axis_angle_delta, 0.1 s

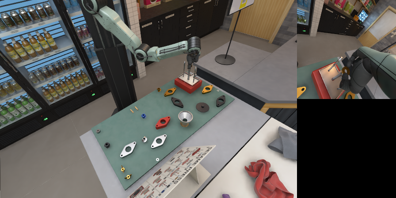R 334 537 1042, -1 1 -100, -81 58 2, 14, tips 23 32 129, 24 78 131, 8 53 80, -14 50 71. Base. Camera 1157 55 1685, -68 12 -72, 27 96 -10

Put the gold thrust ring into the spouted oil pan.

position: 0.0 0.2 -0.5; gripper: 1.2; thumb: 0.0 0.1 -0.1; index: 0.0 -0.3 -0.1; middle: 0.0 0.0 0.0; ring: 0.0 0.0 0.0
base: 0.0 0.0 0.0
